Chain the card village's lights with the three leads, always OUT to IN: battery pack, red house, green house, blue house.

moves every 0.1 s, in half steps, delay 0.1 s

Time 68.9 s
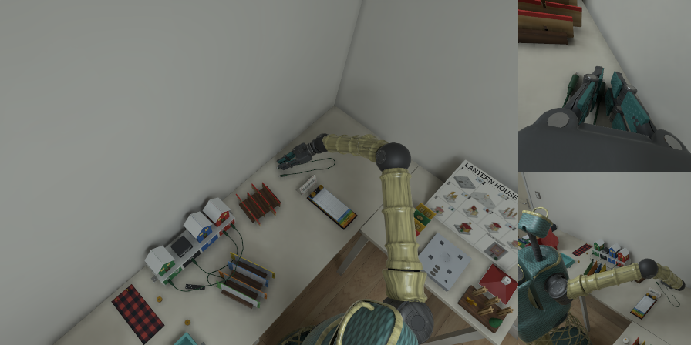C560 R529885482418554482479500598011e617770416

R501502496
hold
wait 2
R498476499
R498446499501502498500
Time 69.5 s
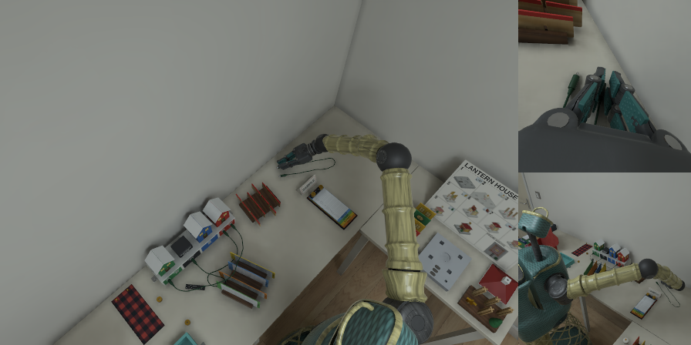C560 R529884482418554482479500598011e618769416

R498412499501516488500e526416472
R498394499504532478500e550392457
R498382501508546479500e576392447
R498380501510556486500e579400442
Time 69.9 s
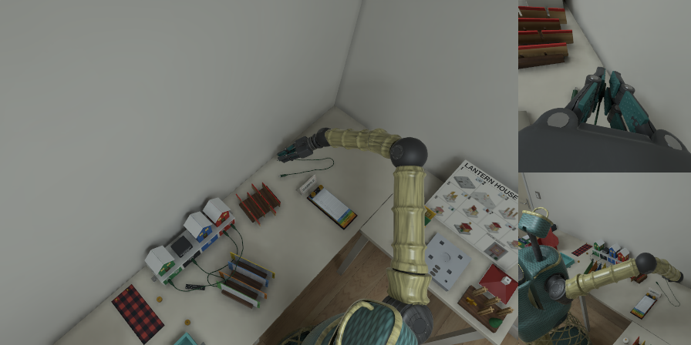C560 R529863483423564502501498600011e629749408

R498378501515560500500
R497378503520558511500
R497378503522552518500
R499380504522544520500e634560486
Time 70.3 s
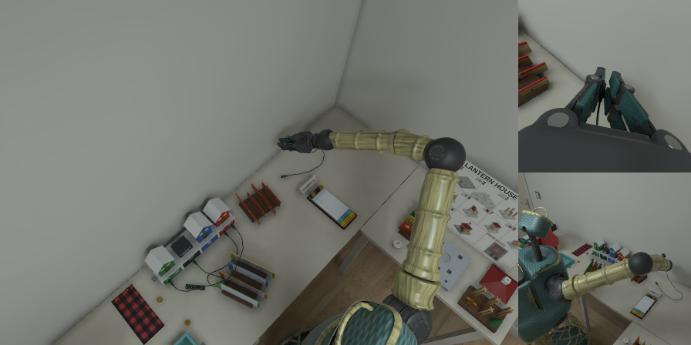C560 R528836483429556542543488589011e651740398

R503380505519542522500e609568493
R501376504515542522500e574550495
R498374501512538518500e532508490
R496376501508536510500e496466482
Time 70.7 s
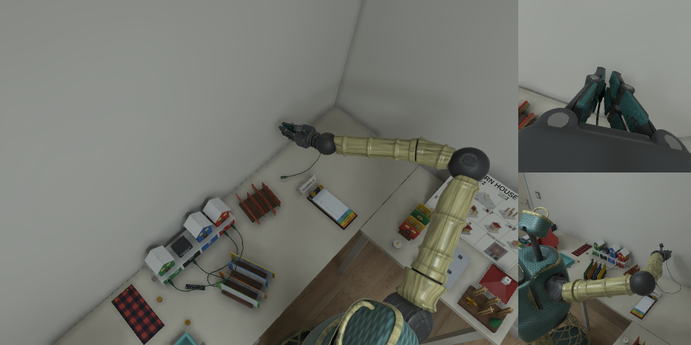C560 R529810484439541568570487571011e667747395

R496378501504532501500
R496380501500530492500
R496378501496528482500
R496378499492528477500e417374437
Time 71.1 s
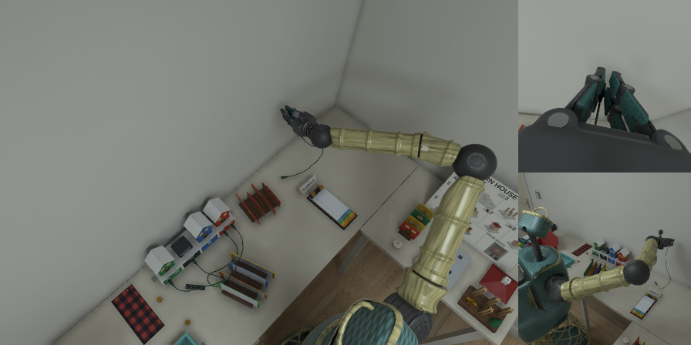C560 R529783484457542580583484553011e658727387

R496378499486524476500e436416454
R498380501479520478500e447448472
R499382504473512487500e459464481
R494380498468502496500
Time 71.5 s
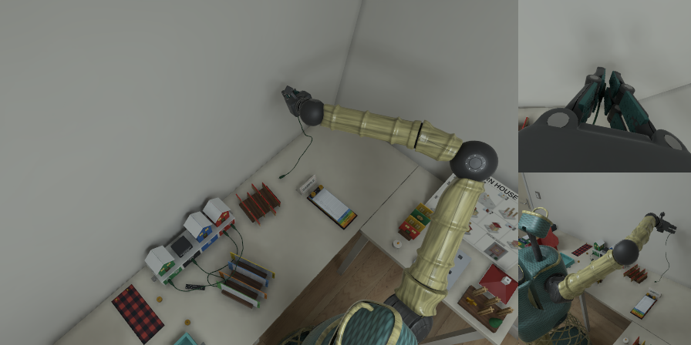C560 R529757484476559577587478544011e647714379

R493382496469494508500
R495392497473490518500
R499416502481490518500
R499442502488490513500
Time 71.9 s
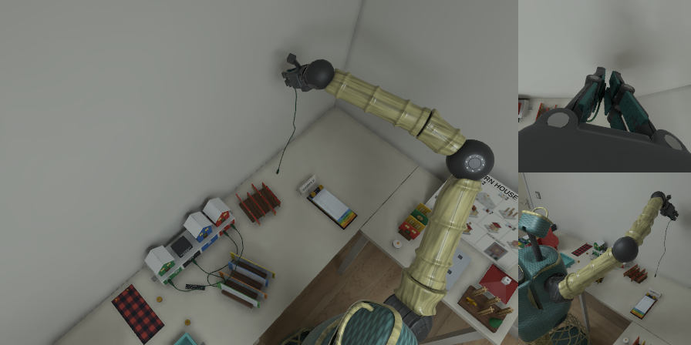C560 R528734483466571562585496552011e646715381

R496470501
R496488499499498502500
hold
hold
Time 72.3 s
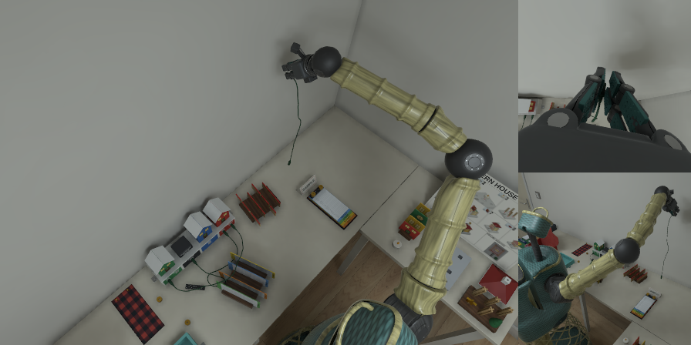C560 R527730483462571559584500554011e646716381

hold
hold
hold
hold
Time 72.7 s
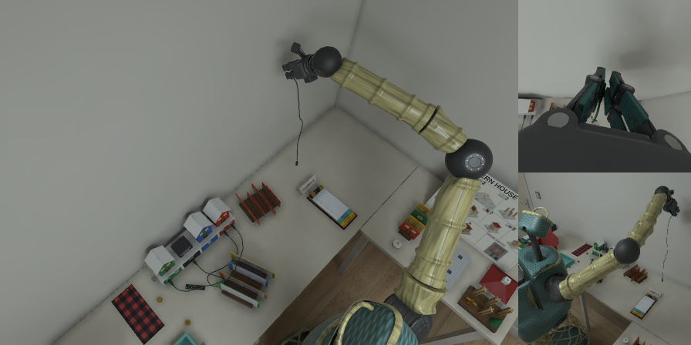C560 R527730483462571559584500554011e646716381

hold
hold
hold
hold
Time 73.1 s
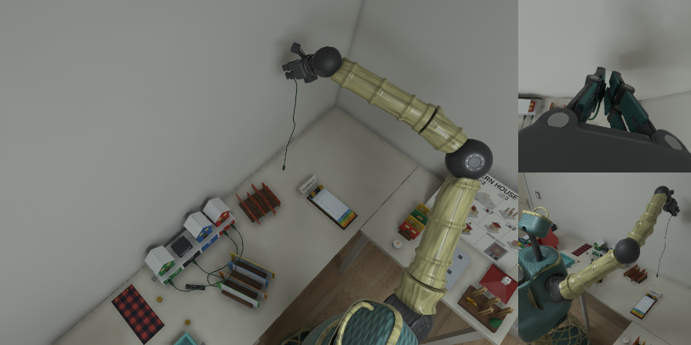C560 R527730483462571559584500554011e646716381

hold
R498502475
R498504446
R498506415500498500500
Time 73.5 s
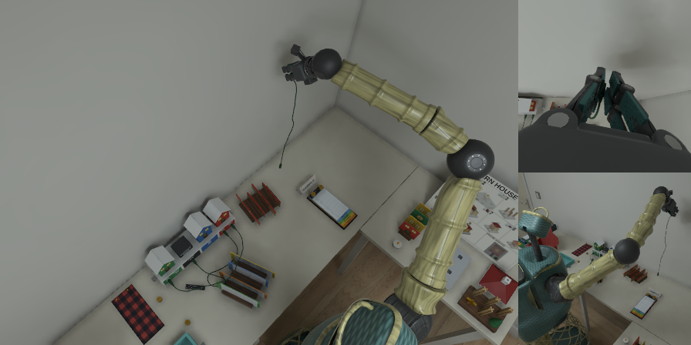C560 R527731478462571560584500554011e649714379

R495508393
R493514384498496499500
R494520381
R494526381498496499500e542512490
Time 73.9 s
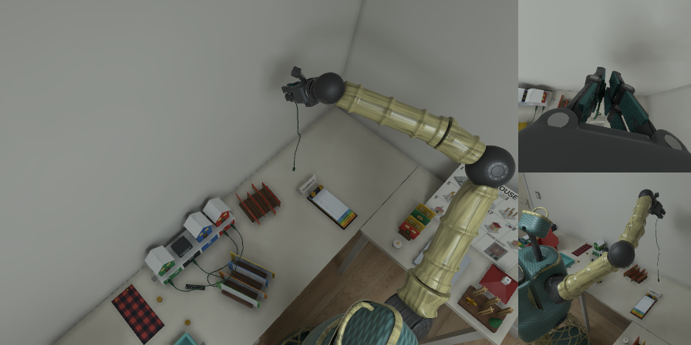C560 R526734454460570559583500556011e658711372

R492530382498494499500e541538517
R488540389e531540523
R487548393498496499500e522534520
R483554392498494499500e514518510
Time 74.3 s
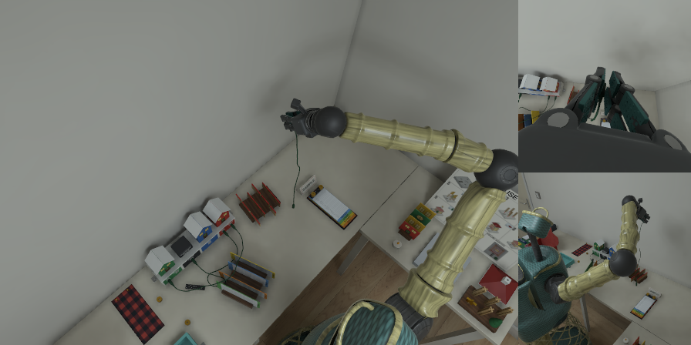C560 R524742429459570558581500558011e666718375

R478558393498494499500e505516514
R473564398e490516522
R466572408498496499500e477504517
R454572414498494499500
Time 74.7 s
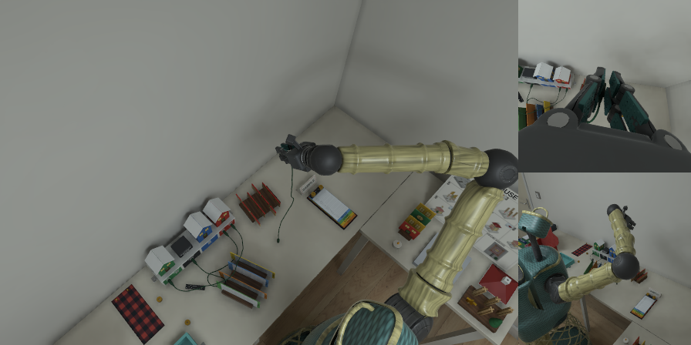C560 R519756408457570556579500561011e664720377

R446572415
R438574422500496500500
R433574431500496500500
R432576437500496500500
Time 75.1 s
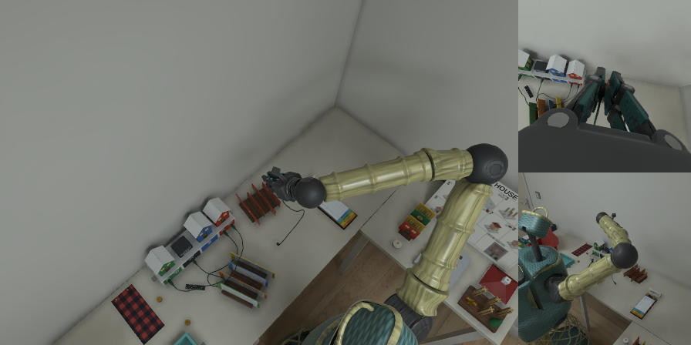C560 R506772391456570555578499563011e649713378

R430574436499494502500
R428572436501494502500e396484512
R427572438501496502500
R427574440501496502500
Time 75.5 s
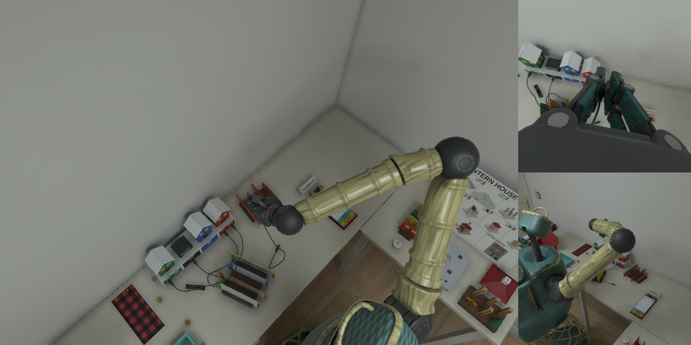C560 R491789377453569555576500565011e626709379

R427574440503496505500
R425572439505496505500
R425572439
R426574441503496503500
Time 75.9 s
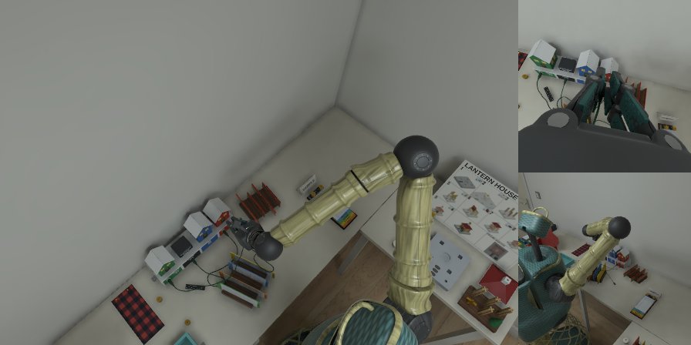C560 R474805364450567555574500567011e598708378

R426574441505496505500
R425574441505496505500
R425572441505498505500
R426574443505498505500
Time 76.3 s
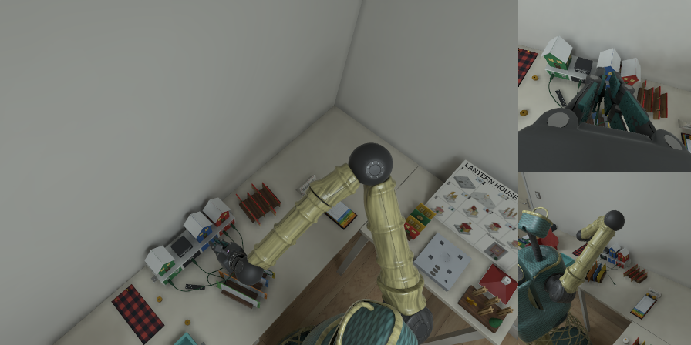C560 R458821351447563557573500568011e569714374

R428578444505498505500
R433584447503498505500
R437588455503498505500
R442594460505498505500
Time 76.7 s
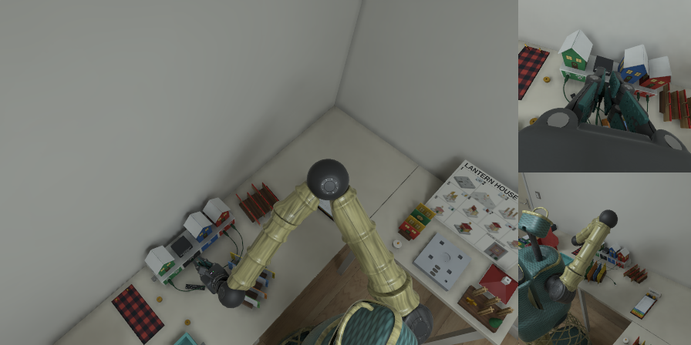C560 R443840339444560558572500569011e542727368

R448600464505498505500
R452604471505498503500e410580472
R456606478503498503500e420580473
R462602496503500503500e436580483
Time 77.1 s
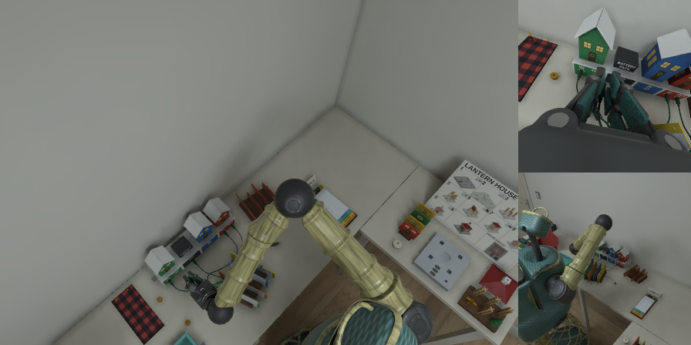C560 R432863332442556559571500570011e522745362

R468594512501500502500
R479570517e478574521
R488544515e500566541
R495522513e506556539
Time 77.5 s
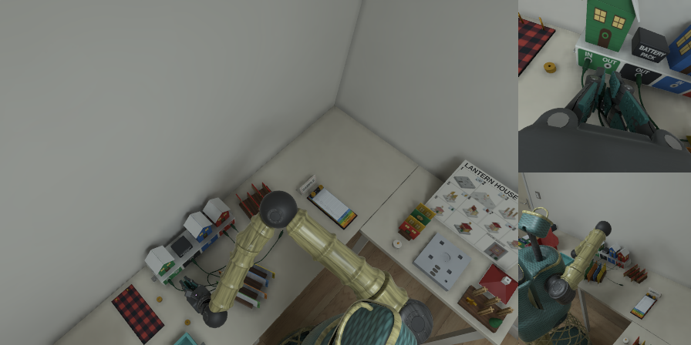C560 R427878334441555559571500570011e516761365

R498510506e509536529
Re506516516
hold
hold
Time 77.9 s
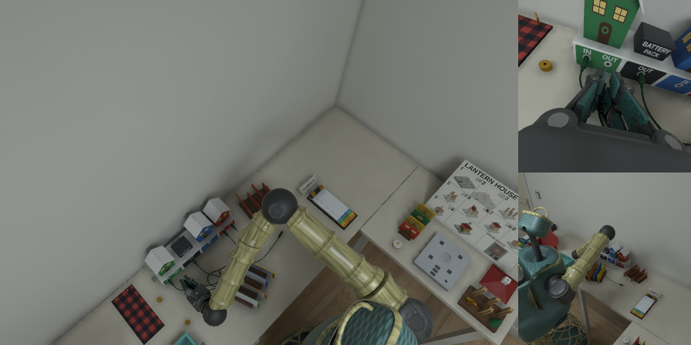C560 R426879335441555559571500570011e517766369

hold
hold
R500500500
R501500502
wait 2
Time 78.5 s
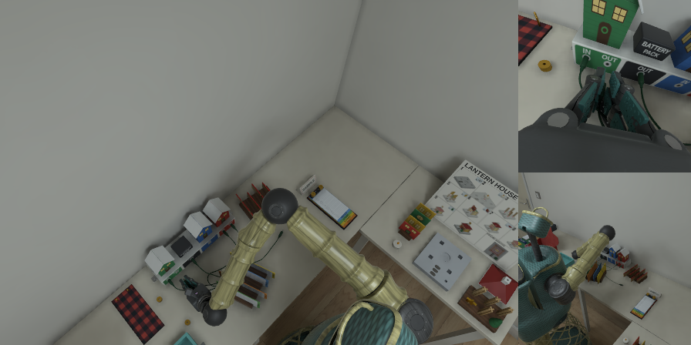C560 R427880335441555559571500570011e517766369

hold
R499500502505500503500e499512504
R496500507507500506500e501528513
R476502529e509538527
R457500547501500502500e510528523
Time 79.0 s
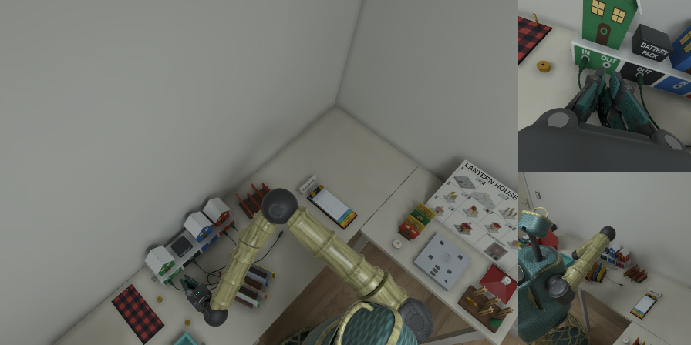C560 R426880337440552561571500570011e518770372

R465500538e507514512
R481500516
R492498506502500501500
R494498507503500503500
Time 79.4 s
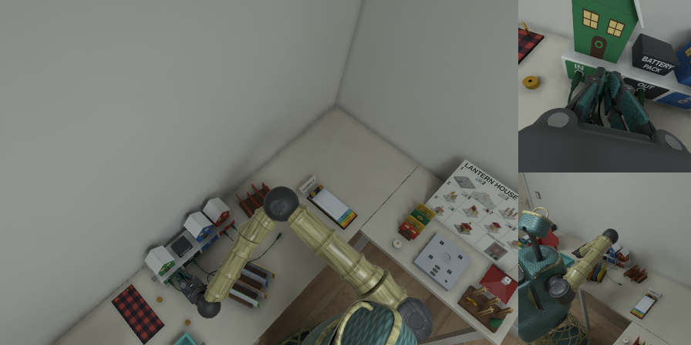C560 R419880343440552561571500570011e519772374

hold
hold
R491500510
R486498515
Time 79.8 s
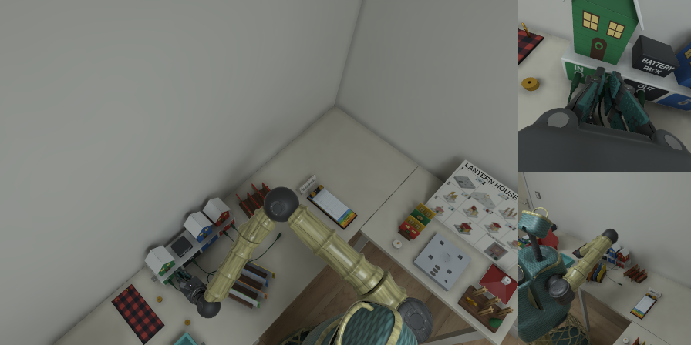C560 R419880343440551561571500570011e519773374

R483498518
R482498520503500503500
R485500519
R487502519
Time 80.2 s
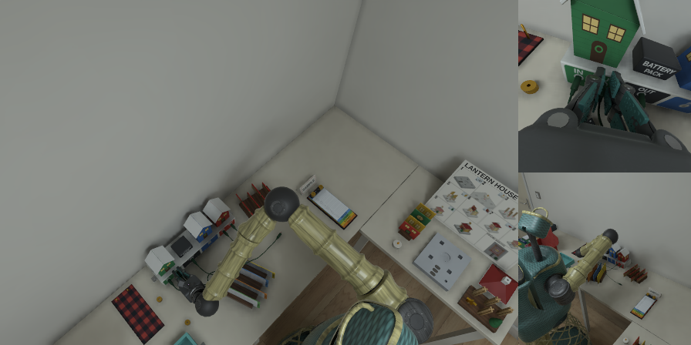C560 R418879344440552561571500571011e519772374

R490502514
R496502509
R498502506
R498502506
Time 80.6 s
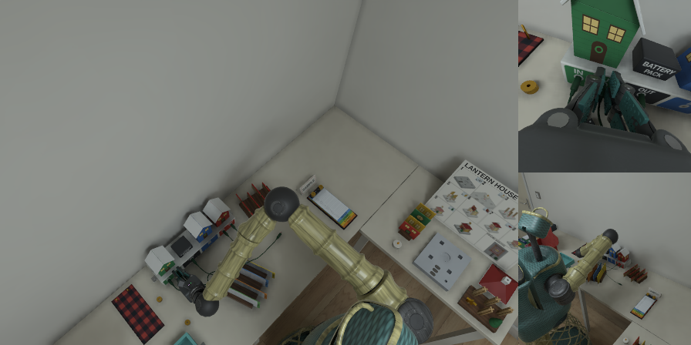C560 R418879344439551561571500571011e519773374

R498502506
hold
hold
R501502504502502501515
R501502502
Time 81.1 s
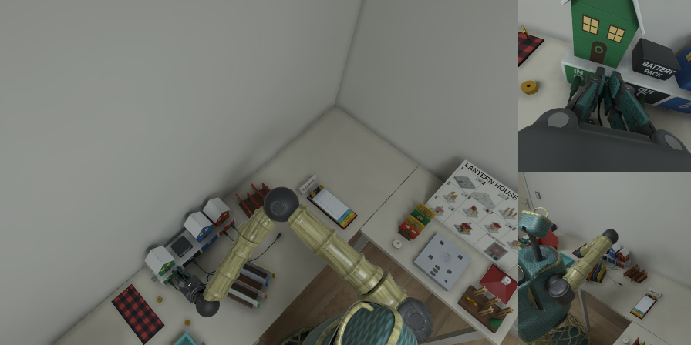C560 R418879344439550561571500571011e519773374

hold
R500498500500500500500
R505480495
R513456489501498498514
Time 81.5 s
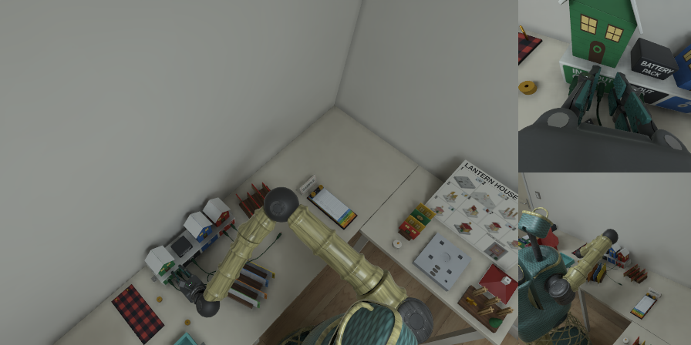C560 R418879344439550562571500570026e519772374

R524434486508494492500e515432489
R536420491519488482500
R551426503529480466500
R568440518537476454500
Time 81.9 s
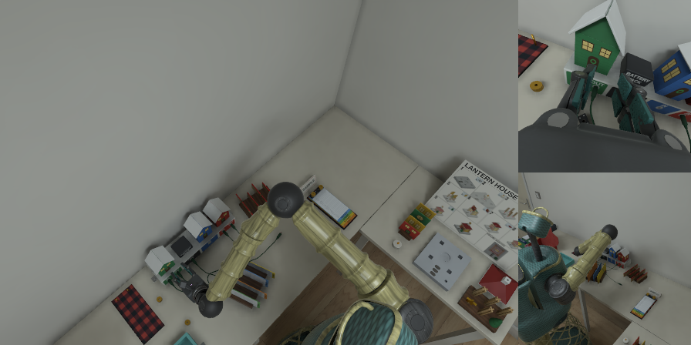C560 R425864342440550562565486574040e524753371

R575450530538476448500
R576458532535478445500e537392452
R576464534534478443500
R580468535533478438500
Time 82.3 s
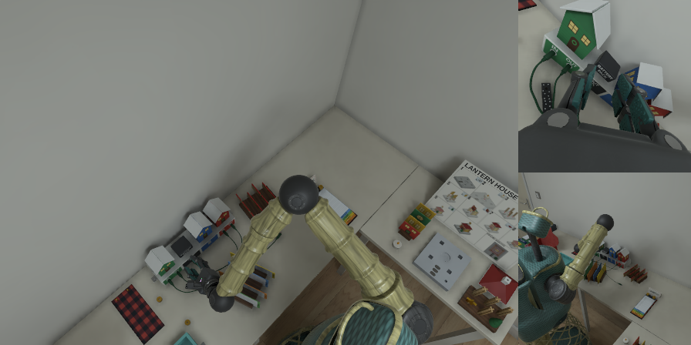C560 R440854349448554566538445574040e532730361

R583476538529480437500
R585484539523480436500
R588490542515480434500
R592494545509480434500
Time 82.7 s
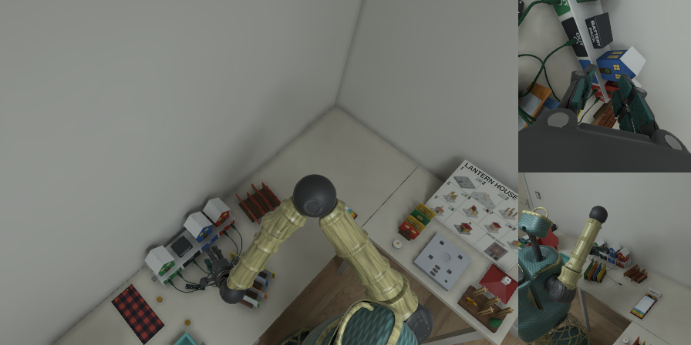C560 R458849357463561570495423564040e541715353

R597500548501480432500
R603502550493478434500
R608502553481476437500
R614504555471476445500
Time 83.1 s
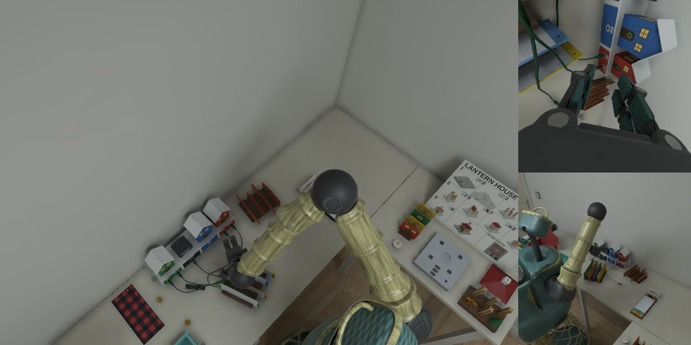C560 R480849367484574565449437559040e556707357

R611516550461478459500e604480546
R605528542454480469500e588476521
R596546529448480478500e574494532
R586570520444480485500e567528567
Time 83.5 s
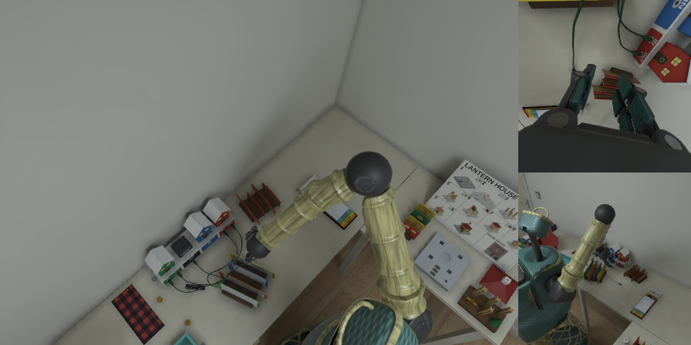C560 R503853377499592539425473561040e576703366

R569584522449484491500e565564600
R548590521458488495500e564594620
R527574513474494497500
R514548510490498499500
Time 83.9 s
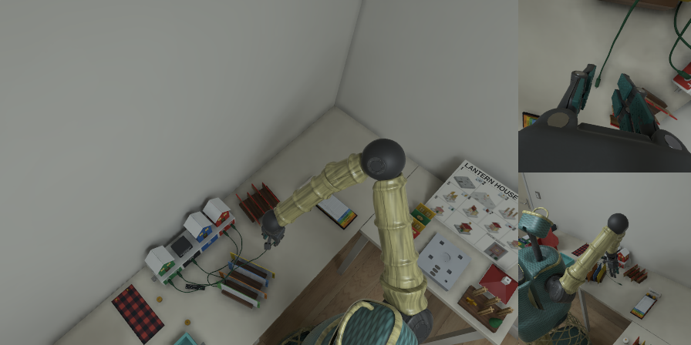C560 R516871382502600505418499557040e588719387

R505526503
R500510500
R500504500
hold
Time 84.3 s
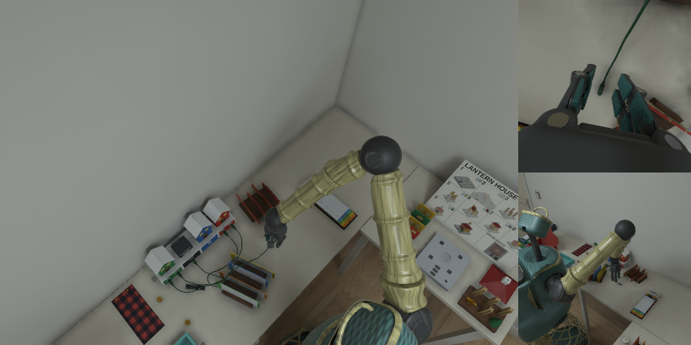C560 R517876383502600503418500557040e588722389

hold
hold
hold
R502520507500500500492
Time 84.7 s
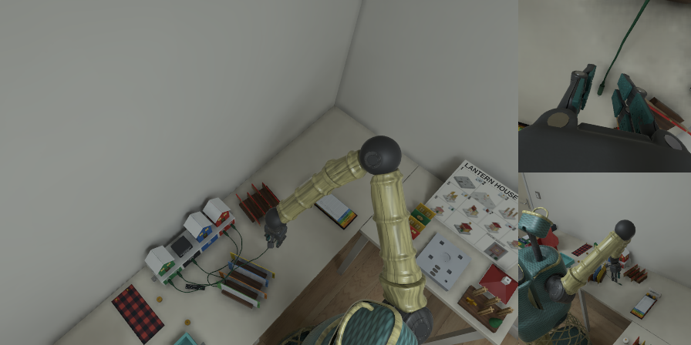C560 R517876383502600503418500557040e588722389

R503540511
R505546514500502500500e473522509
R505542514
R506534510
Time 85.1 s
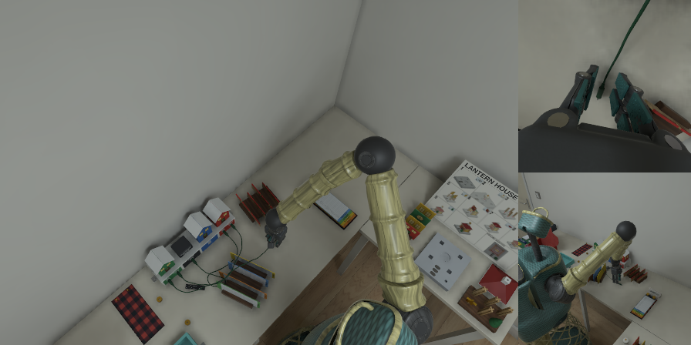C560 R518885385502600503418500558032e583727392

R504526507
R503514503
hold
R502504501500500500494
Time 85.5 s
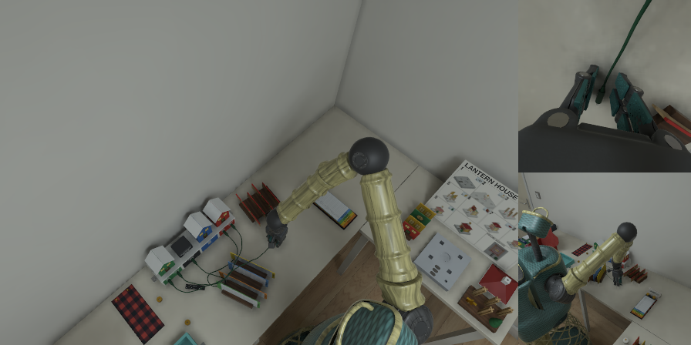C560 R519889386502600503418500557032e582729393

hold
R499506502
R499504502502500499500
R499504502502500499490
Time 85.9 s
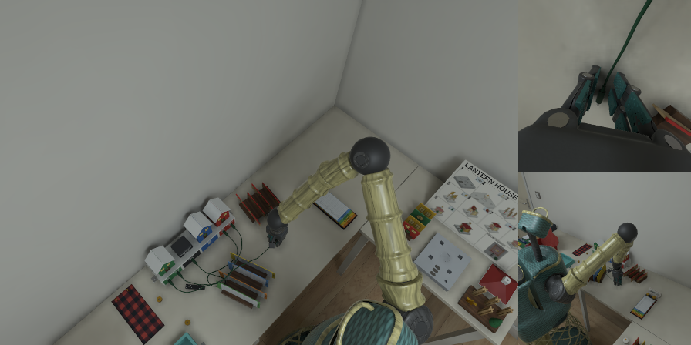C560 R519889386501600502418500558026e582729393

R499504502502500499490
R500504500502500499491
R500504500502500501492
R500504500500500500492
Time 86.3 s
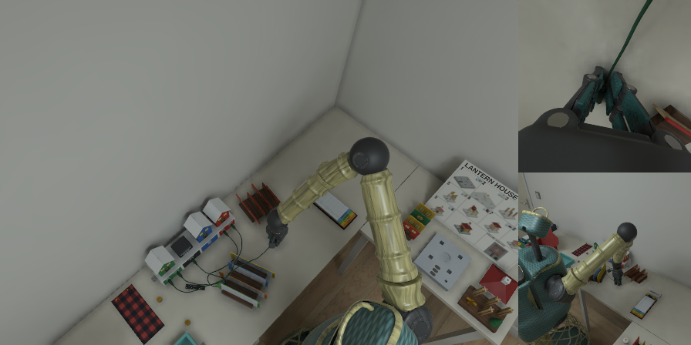C560 R519889386502600503418500557011e582729392

R498504501500500500494
R498504501500500500495
R499504502500500500495
hold
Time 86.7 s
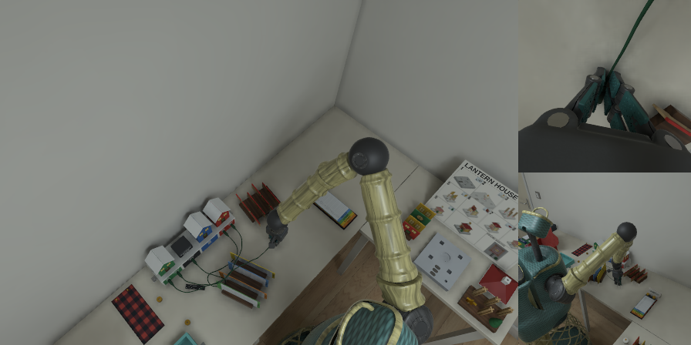C560 R519889386502600503418500557010e582729393

hold
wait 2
R500478500
R498450499500498500500
R492420498500486500500e553464487
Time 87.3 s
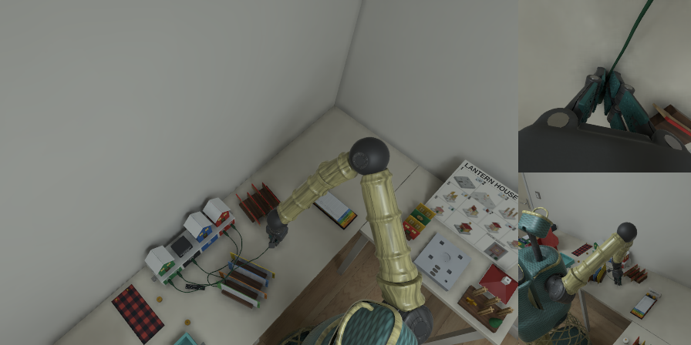C560 R519886387502600503418500557010e586727392

R480406497500474500500
R449410497500464500500
R422422498500458500500
R406434496501452498500e484508504
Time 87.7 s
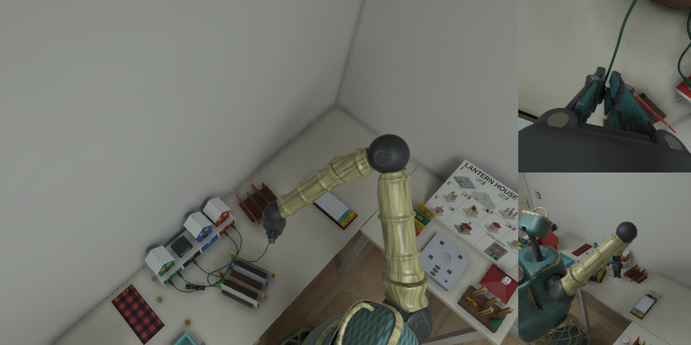C560 R512867386501600504408499539010e594722391

R399442490500448500500e468514504
R394452480500444500500e453520504
R394464472500444500500e443526506
R392480463499444502500e433532505
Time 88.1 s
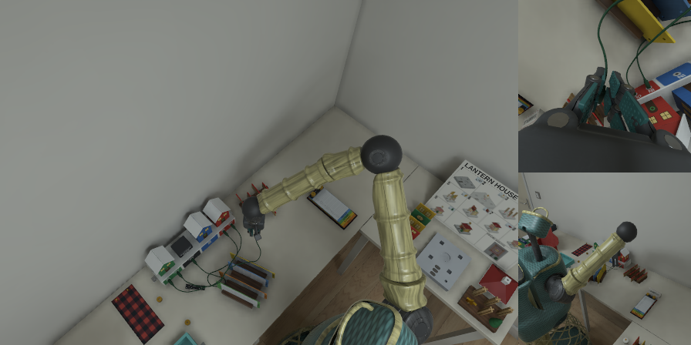C560 R490855383501600504400501500010e584726391

R391492457499444502500e423536501
R396508454499446502500e418542497
R402526456499448502500
R424558466501450502500
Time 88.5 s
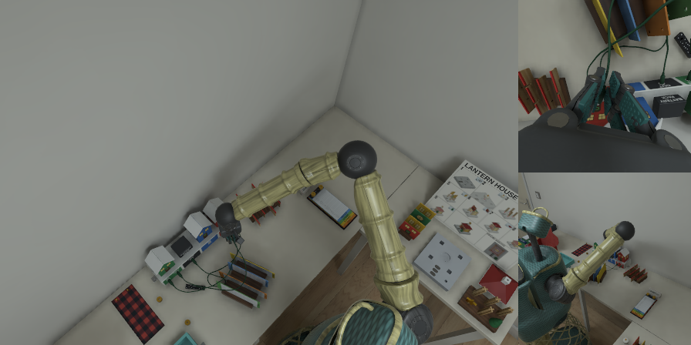C560 R466854374499600503409500459010e566736391

R448588478501456502500
R473602491499464502500
R492598500499472502500e465560514
R501574504501484502500
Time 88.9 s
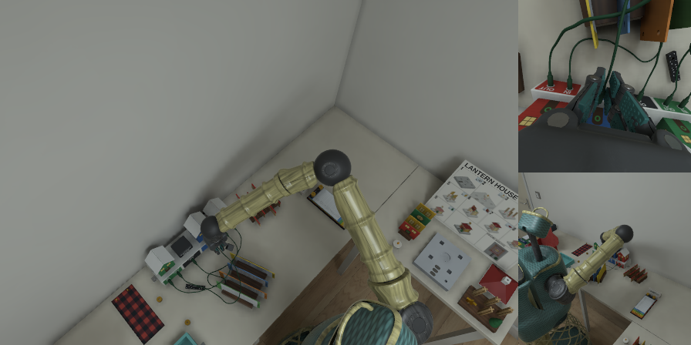C560 R456873369498600502426500433010e555751394

R501546502
R500524500500500500500
R500512500
hold
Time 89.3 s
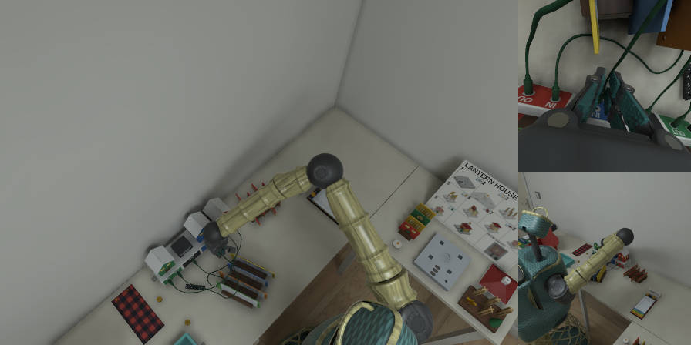C560 R456882370497600502429500430010e553755395

hold
hold
hold
hold
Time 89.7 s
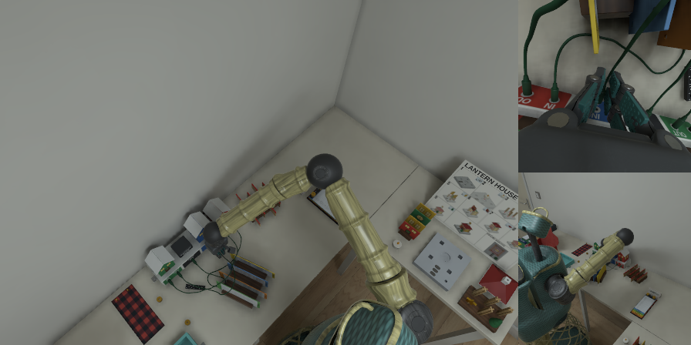C560 R456882370497600503429500430010e553755395

hold
R498506501509500506500
R493510504513500512500
R491506504510500511500
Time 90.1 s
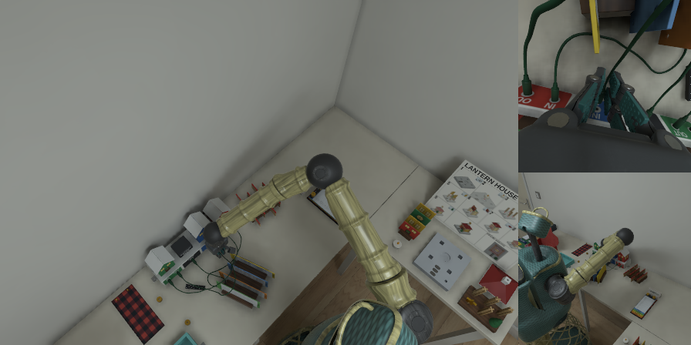C560 R456883370494600506429500430010e552752393

R495502505
R497500505
R495500505
R493500504
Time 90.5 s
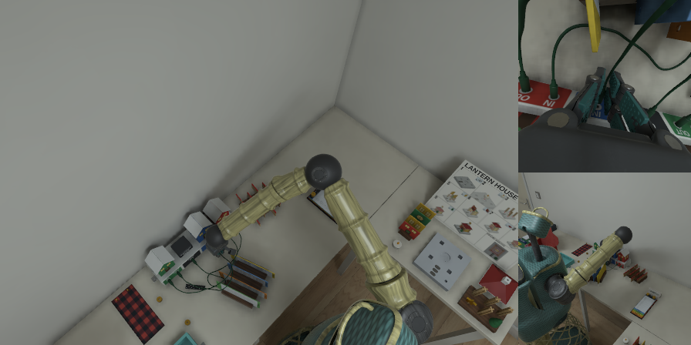C560 R455883372491599509429500430010e551752393

R494500507
R494500507
R492500508
R489502512
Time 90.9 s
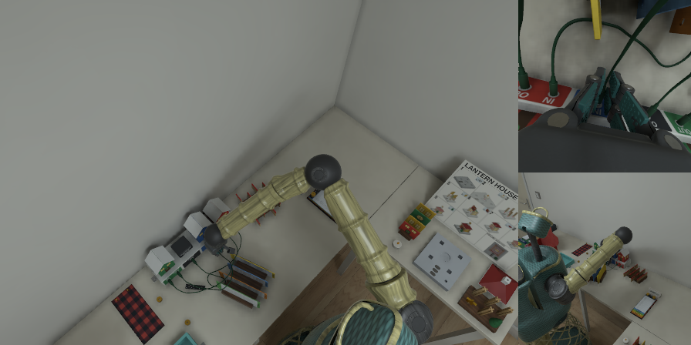C560 R454883372491599509429500430010e551753393

R486502515
R483500518502500501500
R480500522
R485502517
